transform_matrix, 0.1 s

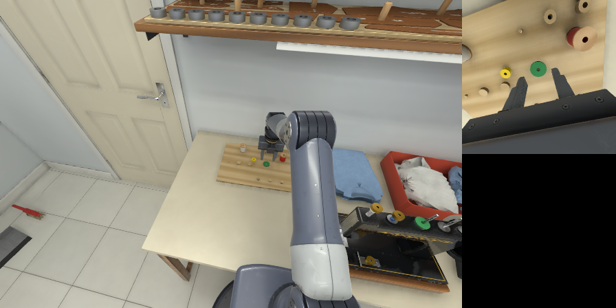R 650 112 59, 0 0 -100, 4 -100 0, 46. Base. Camera 19 169 766, 65 13 -75, 20 -98 0
matrix: 0.999 0.036 -0.005 0.650 0.036 -0.999 -0.002 0.112 -0.005 0.002 -1.000 0.059; gripper: 0.046
base: 0.000 0.000 0.000

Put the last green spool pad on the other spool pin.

matrix: 0.999 0.036 -0.004 0.650 0.036 -0.999 -0.002 0.113 -0.004 0.002 -1.000 0.040
